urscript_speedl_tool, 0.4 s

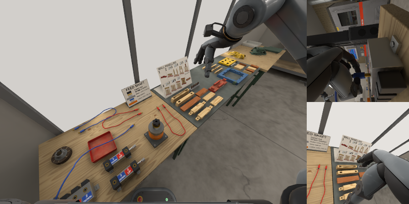R 213 212 420, 0 100 0, 0 0 100, 96, tips 17 -13 122, 29 106 123, 6 107 125, -18 107 121. L -393 622 -12, 74 43 51, -66 32 68, 1, tips 14 -32 108, 25 -55 110, 6 -45 63, -14 -43 56. Base. Camera 698, 0 71 70, 100 0 0

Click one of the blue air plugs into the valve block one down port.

speedl(in_tool([0.000, 0.000, 0.000, 0.00, 0.00, 0.00]), a=5) # right
rq_move(0) # right
set_thumb([0.000, 0.000, 0.000]) # right
set_index([0.000, 0.000, 0.000]) # right
set_middle([0.000, 0.000, 0.000]) # right
set_ring([0.000, 0.000, 0.000]) # right
speedl(in_tool([-0.018, -0.018, 0.011, 0.00, 0.01, 0.01]), a=5) # left
rq_move(254) # left
set_thumb([0.001, 0.003, 0.000]) # left
set_index([0.003, -0.002, 0.000]) # left
set_middle([0.000, 0.000, 0.003]) # left
set_ring([0.000, 0.000, 0.000]) # left
set_base([0.000, 0.000, 0.000])
